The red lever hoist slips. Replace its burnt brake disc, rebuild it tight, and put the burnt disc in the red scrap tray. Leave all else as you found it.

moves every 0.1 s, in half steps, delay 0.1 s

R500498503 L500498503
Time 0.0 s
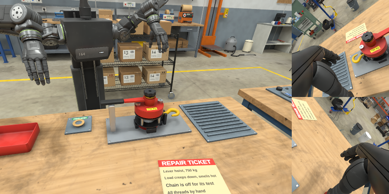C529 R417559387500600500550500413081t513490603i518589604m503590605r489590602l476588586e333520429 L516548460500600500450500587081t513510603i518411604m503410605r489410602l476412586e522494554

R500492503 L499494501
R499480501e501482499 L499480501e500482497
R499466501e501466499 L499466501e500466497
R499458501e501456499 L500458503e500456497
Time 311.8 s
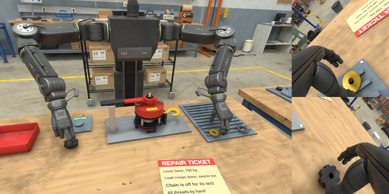C529 R434619374500600501553500415059t512503605i520575606m505575605r492534555l482533550e376539441 L584618393500600500475500597060t512497605i520425606m505424606r492466555l482467550e603536477

R500530503 L500526503
hold
R500506503
hold
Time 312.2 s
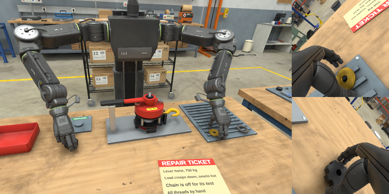C529 R434623374500600500553500415059t512503605i520575606m505575605r492534555l482533550e377540440 L583622394500600500475500597060t512497605i520425606m505424606r492466555l482467550e603539477

hold
hold
Lt500495500i500504500m500505500
hold
Lm500505500
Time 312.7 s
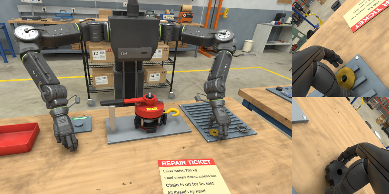C529 R434623374500600500553500415059t512503605i520575606m505575605r492534555l482533550e377540440 L584622394500600500475500597056t512495605i520427606m505426606r492466555l482467550e603539477

Lt500501500i500504500m500505500
Lt500501500i500504500m500505500
Li500504500m500505500
Li500504500m500505500
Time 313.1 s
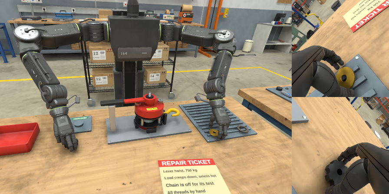C529 R434623374500600500553500415059t512503605i520575606m505575605r492534555l482533550e377540440 L584622394500600500475500597050t512495605i520431606m505433606r492466555l482467550e603539477

Li500505500m500506500
Li500505500m500506500
Li500506500m500506500
Li500506500m500506500
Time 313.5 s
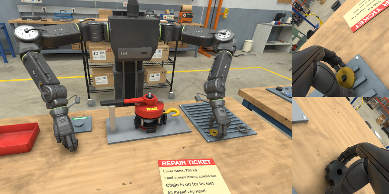C529 R434623374500600500553500415059t512503605i520575606m505575605r492534555l482533550e377540440 L584622394500600500475500597045t512495605i520437606m505439606r492466555l482467550e603539477

Li500506500m500500499
Li500506500
Lt500498500i500502499m500502499
Lt501489500i499505499m500507499r500500499l500500499
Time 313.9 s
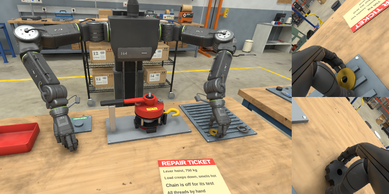C529 R434623374500600500553500415059t512503605i520575606m505575605r492534555l482533550e377540440 L584622394500600500475500597043t512497604i520442606m505440605r492466555l482467550e603539477

Lt501480499i499508498m500510498r500500497l500500498
Lt502475497i499511497m500511496l501500498
Ll501499498
L500488503t501476497i498512497m500512496r500500498l501499498
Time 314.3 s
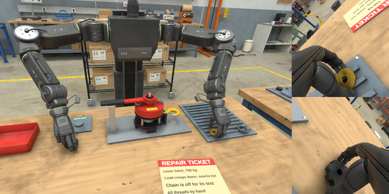C529 R434623374500600500553500415059t512503605i520575606m505575605r492534555l482533550e377540440 L584622394500600500475500597039t513495604i520443606m505442605r492466553l482467548e603539477

L500468503r500500498
L490444504r500500498l500500498e503468506
L473426509e503456506
L444418513r500500498l500500498e500454503
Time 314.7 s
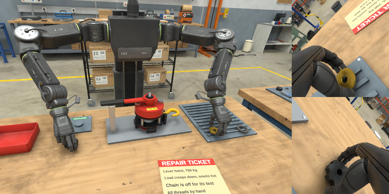C529 R434623374500600500553500415059t512503605i520575606m505575605r492534555l482533550e377540440 L583616394500600500475500597039t513495604i520443606m505443606r492466551l482466546e604535478

L414422519
L390428522
L379432524r500499498l500499498
L373434527e471466462
